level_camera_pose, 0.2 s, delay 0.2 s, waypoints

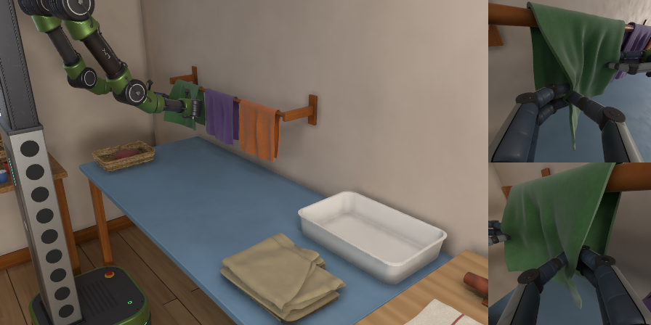R -271 548 2104, 16 23 96, 99 0 -17, 0, tips 0 -7 146, 12 4 148, -12 5 147. L -409 547 2225, 97 26 -3, -3 0 -100, 0, tips 0 5 141, 12 -6 144, -12 -6 144. Base. Camera 811, -1 38 93, 100 3 0
R432637776516523596599500483000t500500500i500500500m500500500 L398637806597526497497500400000t500500500i500500500m500500500 B500500500

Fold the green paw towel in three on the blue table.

R432637776516522596599500483000t500530480i500474485m500476486 L398637806596526498497501400000t500483490i500516493m500516492
